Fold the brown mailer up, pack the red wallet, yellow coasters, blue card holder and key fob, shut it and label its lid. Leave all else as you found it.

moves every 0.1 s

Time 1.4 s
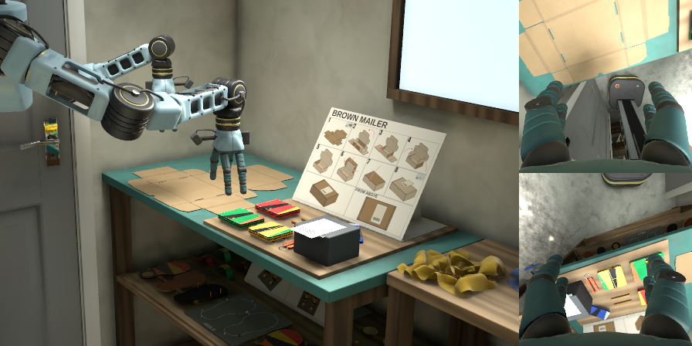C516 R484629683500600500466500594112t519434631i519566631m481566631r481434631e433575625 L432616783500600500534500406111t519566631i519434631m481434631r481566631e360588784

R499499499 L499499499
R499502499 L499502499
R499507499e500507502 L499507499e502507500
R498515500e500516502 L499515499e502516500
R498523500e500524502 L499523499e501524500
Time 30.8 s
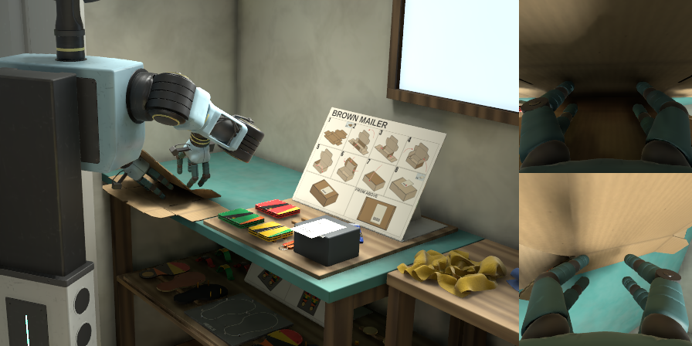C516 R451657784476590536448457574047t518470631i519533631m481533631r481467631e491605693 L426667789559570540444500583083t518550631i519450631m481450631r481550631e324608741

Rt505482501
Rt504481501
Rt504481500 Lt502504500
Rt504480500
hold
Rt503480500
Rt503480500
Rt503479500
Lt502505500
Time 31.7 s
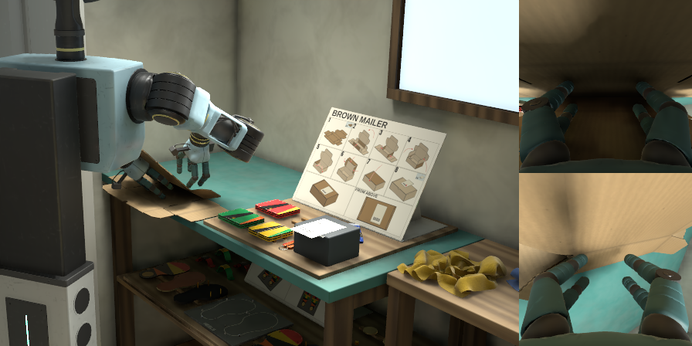C516 R451657784476590536448457574049t519468631i519533631m481533631r481467631e491605693 L426667789559571540444500583084t519549631i519449631m481450631r481550631e324608741

Rt503479500 Li500501500
Rt503478500
hold
Rt502478500
hold
Rt502477499 Lt502505499
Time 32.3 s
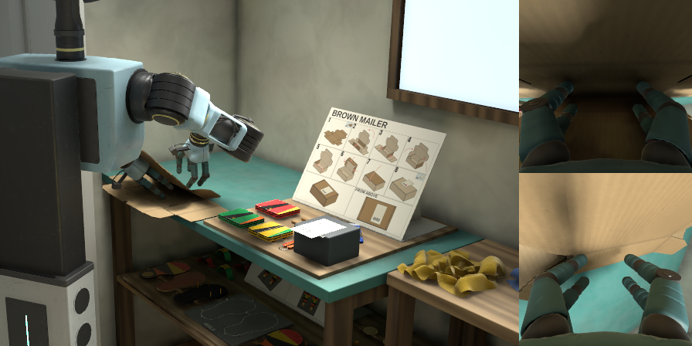C516 R451656784476590536448456574049t519468631i519533631m481533631r481467631e491605693 L426667789559570540444500583084t519550631i519450631m481450631r481550631e324609741

hold
Rt501489501i500499500m500499500r500501500
R497510495503498503500t500502500i500494499m500494499r500507499
R498509493506496506500t500508499i500487498m500487498r500513497
R499508493510494509500t501515497i500476494m500476494r500525493
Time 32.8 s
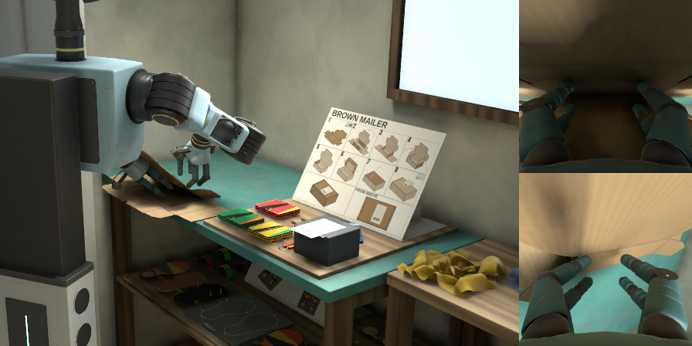C516 R451657782472588539448452571034t517475629i519525630m481525630r481476630e492606691 L426667789559570540444500583084t519550631i519450631m481450631r481550631e324608741

R500506494513493511500t501515496i500475492m500475492r500525492
R500504494515492513500t501511498i500484496m500484496r500516496
R500502494515491514500t501494503i500509504m500510504r500489504 Li500500501
R503500493516491515500t501491504i500516506m500516506r500484506
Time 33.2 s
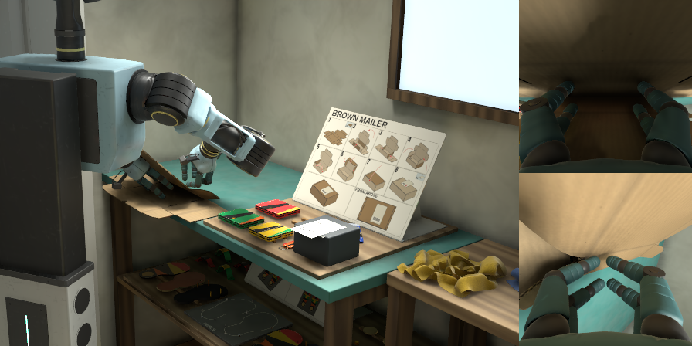C516 R452658781456576548449434556012t517485628i519512628m481513628r481488628e497611682 L426667789559571540444500583085t519551631i519450631m481450631r481550631e324608741

R505501493516491516500t501491505i500512505m500511505r500488505
R508502492515491516500t502492504 Lt502504500
R510503493515491516500t502497503i500498501m500498501r500502501
R513505494515491516500t502502500i500493499m500493499r500507499
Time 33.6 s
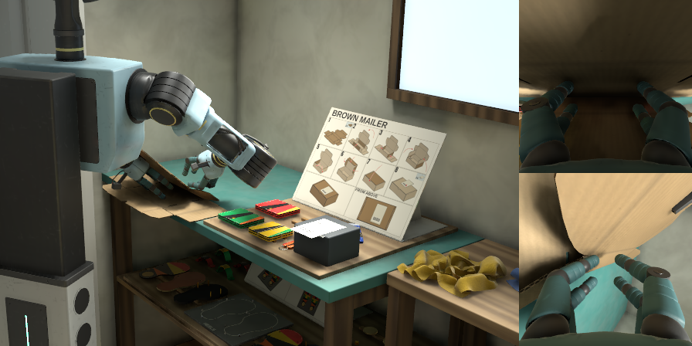C516 R454656779438557554458418538018t518485631i519520631m481519631r481481631e498615675 L426667789559570540444500583085t519550631i519449631m481450631r481550631e324609741

R515506496514492516500t501507497i500486496m500486496r500514496 Lt501504500i500502501
R518505500512495514500t500511495i500479492m500479492r500521492
R520503504509500510500t500498501i500499501m500499501r500501501
R523502507506507506500t500498502i500503502m500502502r500497502
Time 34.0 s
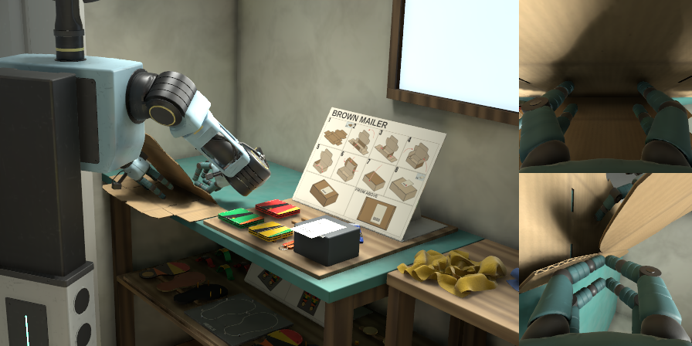C516 R460657778428540557469408525000t519491629i519508628m481508629r481492628e495620673 L426667789559570540444500583084t518551631i519450631m481450631r481550631e324609741

R525504507502512501500t500498502i500504502r500496502 Lt502503499
R526507502496514496500t500505499i500495498m500494498r500506498
R526509496491513491500t500509496i500487494m500487494r500513494
R525510488488512488500t500512494i500482491m500482491r500518491e525484483
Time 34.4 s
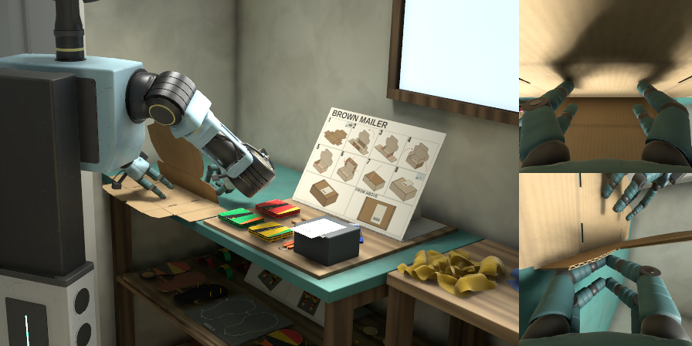C516 R470660779440547564468412535000t518495628i519506628m481506628r481494628e497619669 L426667789559570540444500583085t519551631i519449631m481450631r481550631e324608741

R524511482487511488500t500508497i500488495m500488495r500512495e527481481
R521512478488511490500t500501501i500498500m500498500r500502500
R516511479490510492500t500497501i500503501m500503501r500497501 Li500502501
R509507486493507495500t500502499i500496498m500497498r500503498 Lt501502500
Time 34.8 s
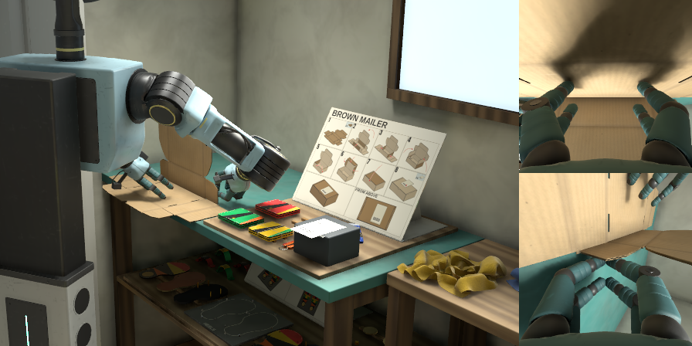C516 R477664771455562564464422551000t518493629i519508629m481507629r481493629e506613663 L426667789559570540444500583085t519551631i519449631m481450631r481550631e324608741

Rt500510495i500486493m500486493r500514493
R501501499t500510496 Li500503500
Rt500500502i500501503m500501503r500499503
Rm500501503
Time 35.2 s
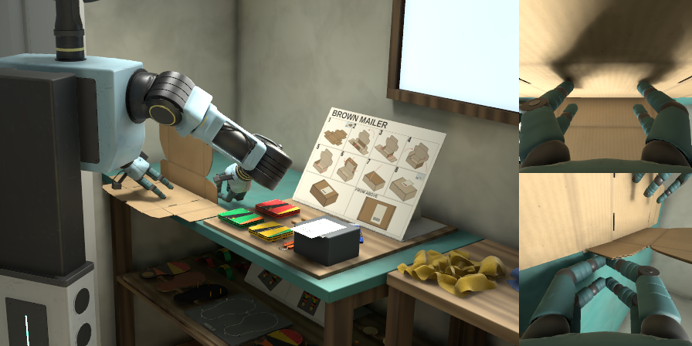C516 R478664770457564563464423553000t518494630i519508630m481507630r481493630e507612661 L426667789559570540443500583085t518551631i519449631m481450631r481550631e324608741

Rt500501502i500500502m500499502r500500502 Li500503501
Ri500496500m500497500r500503500
R499501502t500508497i500489495m500488495r500511495
R500502503t500514493i500480490m500480490r500520490
Rm500480489 Lt502501501
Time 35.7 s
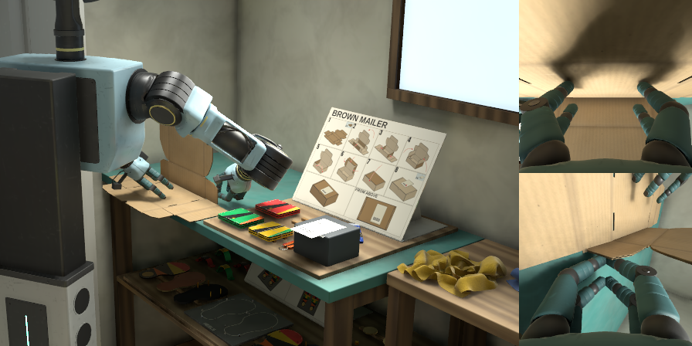C516 R478664771457564563464423553000t518496631i519507631m481505631r481494631e507612662 L426667789559570540444500583085t518551631i519449631m481450631r481550631e324609741

R500502502t500515491i500477487m500477486r500523487
Rt500519488i500472482m500472481r500528482 Li500504502
R499501501t500521487i500469479m500469478r500531479
Rt500522486i500466476m500467475r500533476
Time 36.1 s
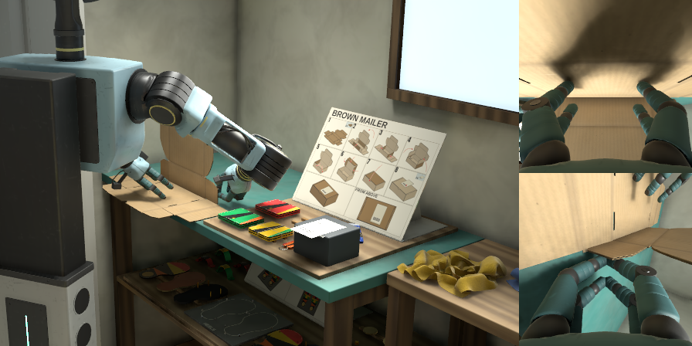C516 R478665771457564563464423553000t518497630i519506631m481505631r481495631e507613662 L426667789559570540444500583084t519550632i519449631m481450631r481550631e324609741

Rt500524483i500463472m500464471r500536472 Li500504501
Ri500464472m500465471r500535472 L500501501500500500500
Rt500523483i500465472r500534472
Rt500522484i500466472m500466471r500533472
Rt500521484m500467472 Lt501501499i500503500
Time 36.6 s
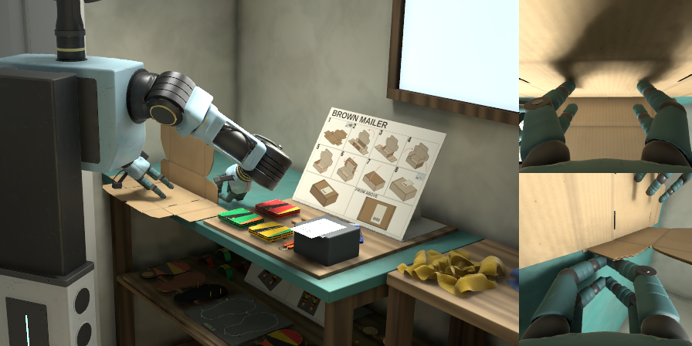C516 R478665771457564563464423553000t518497630i519506630m481504631r481495630e507613662 L426667789558571540444500583083t520551632i519451632m481450631r481550631e324608741

Rt500521484i500468472m500468471r500532472 Li500502500
Rt500516488i500474480m500474479r500526479 Lt499499500i500503500m500504501r500496501
R499499498t500511493i500483488m500482487r500517487 L497502499t499494501i500508500m500510501r500490501
Rt500504497i500492495m500491494r500508494 Lt499493501i500509500m500510501r500490501
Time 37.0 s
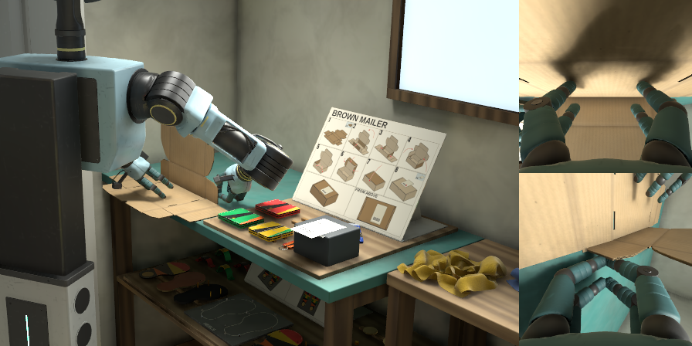C516 R478665771457564563464423553000t518495628i519506629m481505629r481495628e507613662 L426667789559570540444500583079t519549631i519453632m481455632r481545632e324608741

R499499498t500498501i500502500m500501500r500498500 L498502499t500496500i500506500m500505500r500495500
Rt500497501i500502500m500502500 Li500502500m500499500r500501500
Ri500502501r500499501 Lt500501500i500499500m500496500r500504500
L499500500
Rt500501500i500499500
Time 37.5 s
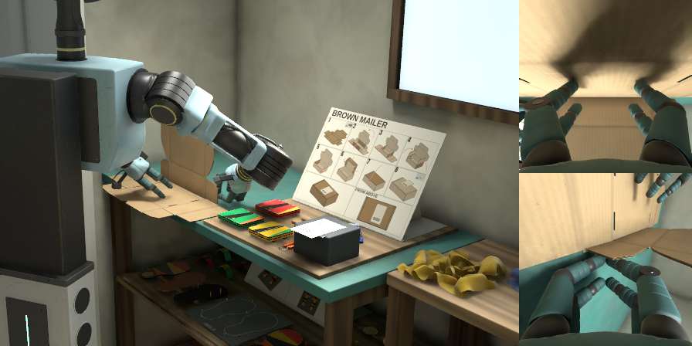C516 R478665771457564563464423553000t518492629i519508629m481507629r481492629e507612661 L426667789559570540444500583075t518547631i519455631m481456632r481544632e324608741

Rt500503500i500497500m500498500r500502500
Rm500497500r500503500
Rt500503500i500497500
Rt500506498i500492497m500492497r500508497 L500499499i500499500m500498500r500502500
R496500499500499500500t500502499i500497499m500497499r500503499 L501496498t500501500i500498500
R493500500500498499500 L502493498
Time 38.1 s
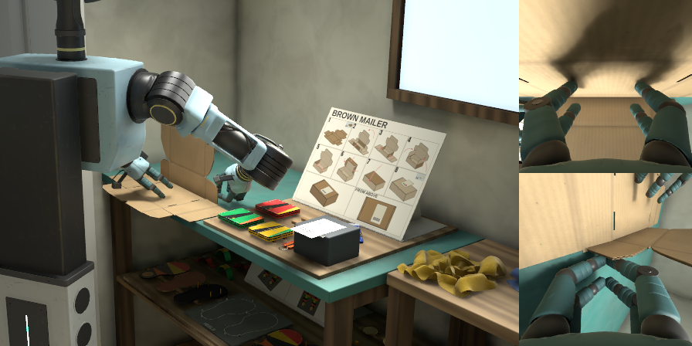C516 R478665771456564563464423553000t518495630i519507630m481506629r481493630e507612661 L426667789559571540444500583077t518548632i519454632m481454632r481546632e324608741

R491500500500497499500r500502499 Lt500503499i500496499m500496499r500504499
R490500500500497500500 L500496499
hold
Rt500502500 Li500499500
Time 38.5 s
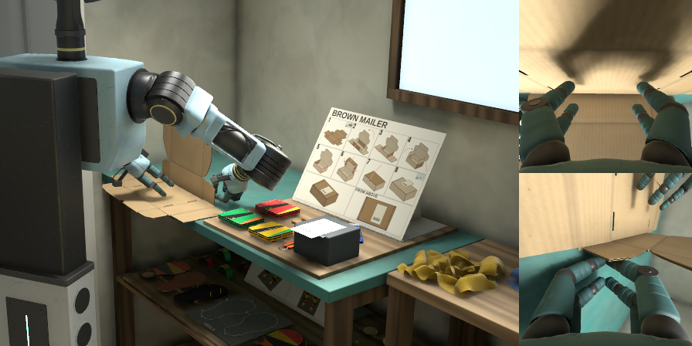C516 R475665771455564562462423552000t518494630i519507630m481506630r481493630e506613662 L426665789558571540444500583083t518550631i519450631m481451631r481550631e324608742

R498499499
hold
Rt500502499
hold
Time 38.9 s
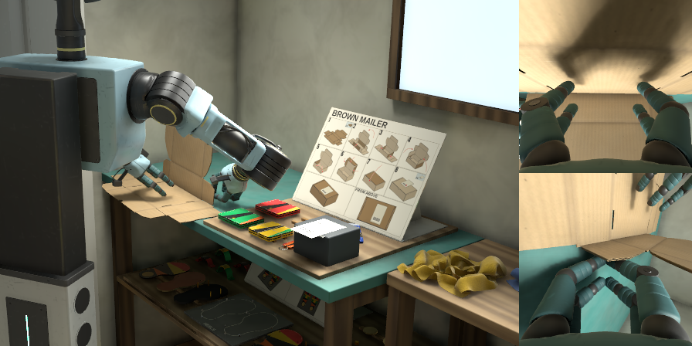C516 R474665771454564562462423552000t518494630i519507630m481506630r481493630e506613662 L426665789559571540444500583084t518550631i519450631m481450631r481550631e324608742

Rr500503499
R499499498
hold
R499498498
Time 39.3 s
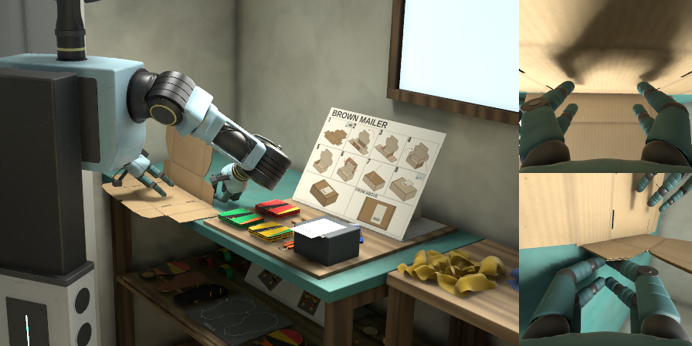C516 R474665771454564562462423552000t518494630i519507630m481506630r481493630e506613662 L426665789559571540444500583084t518550631i519450631m481450631r481550631e324608742

hold
hold
hold
R500500499 L496503502500502500500
R499501499m500497499 L493506505500504500500
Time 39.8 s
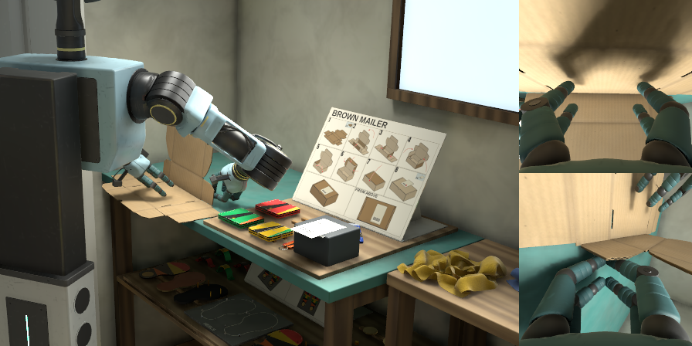C516 R474665771454564562462423552000t518494630i519507630m481506630r481493630e507613662 L426665790559571540444500583084t518550631i519450631m481450631r481550631e324608742

R492502493500503499500 L492510505
R483501486500506499500 L494511503
R471500479500507500500 L497508501500501500500
R462499478 L497508500
